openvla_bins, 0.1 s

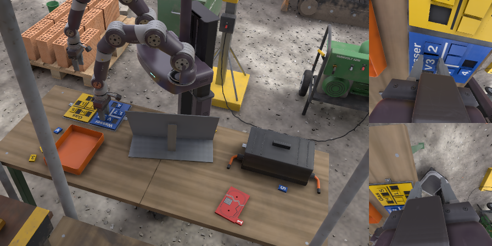R -591 -321 1948, -4 72 70, 19 -68 71, 50. L -413 -41 1797, -4 72 70, 30 -66 69, 37. Base. Camera 1270, 5 -72 -69

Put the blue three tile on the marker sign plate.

128 128 128 128 128 128 135 128 129 129 127 128 128 70 128 128 128
